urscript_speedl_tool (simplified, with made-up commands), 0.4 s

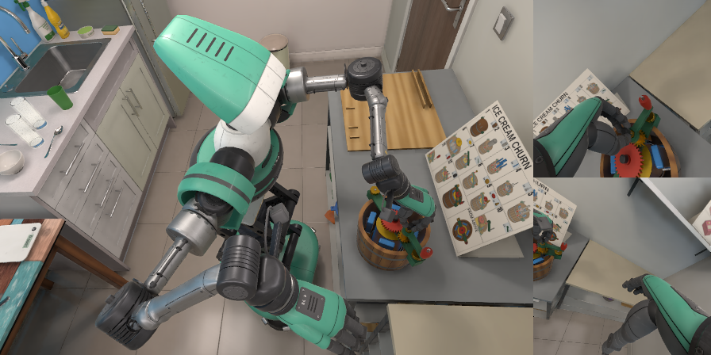R 21 573 126, 0 100 0, 94 0 -33, 96, tips 15 -12 123, 21 106 124, 4 106 125, -13 107 122, -28 104 102. L 283 770 389, 0 100 -2, -97 1 23, 7, tips 15 -36 125, 24 -57 126, 6 -58 125, -10 -43 56, -22 -42 51. Base. Camera 1004, -10 80 60, 99 13 0

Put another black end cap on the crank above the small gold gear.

right: speedl(in_tool([0.000, 0.000, 0.000, 0.00, 0.00, 0.00]), a=5)
right: rq_move(0)
right: set_thumb([0.000, 0.000, 0.000])
right: set_index([0.000, 0.000, 0.000])
right: set_middle([0.000, 0.000, 0.000])
right: set_ring([0.000, 0.000, 0.000])
right: set_little([0.000, 0.000, 0.000])
left: speedl(in_tool([-0.001, -0.002, 0.024, 0.01, 0.03, 0.00]), a=5)
left: rq_move(255)
left: set_thumb([0.000, 0.000, 0.000])
left: set_index([0.000, 0.000, 0.000])
left: set_middle([0.000, 0.000, 0.000])
left: set_ring([0.000, 0.000, 0.000])
left: set_little([0.000, 0.000, 0.000])
set_base([0.000, 0.000, 0.000])
